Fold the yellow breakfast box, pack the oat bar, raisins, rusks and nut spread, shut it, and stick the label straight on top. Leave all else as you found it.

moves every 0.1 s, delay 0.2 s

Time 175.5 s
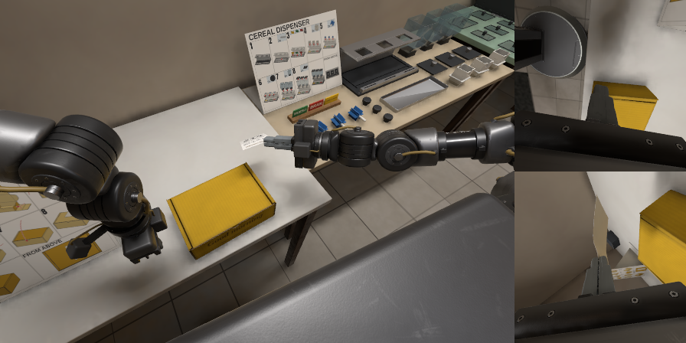C554 R505618358408525531510590457000e626577323 L447631293500600500458500591000e394534290

hold
hold
R491502488499496500500
R482505475499492499500
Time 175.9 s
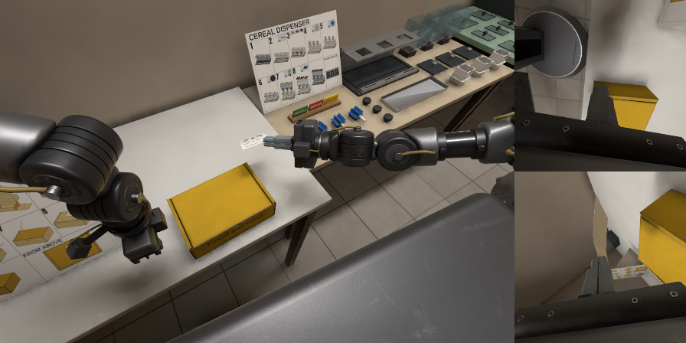C554 R505618358408525531510590457000e626577323 L447631293500600500458500591000e393534291

R473507465498489499500
R470508461497488499500
R468509458497487499500
R469509458497487499500
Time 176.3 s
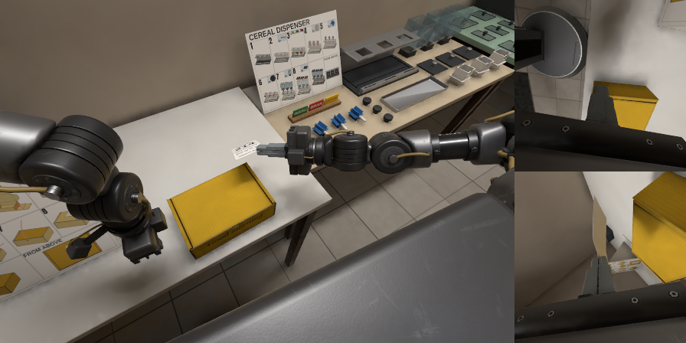C554 R499619350406526523514589457000e623580325 L447631293500600500458500591000e393534291

R472508461498487499500
R478507468498489499500e480510511
R487504481
R495501493
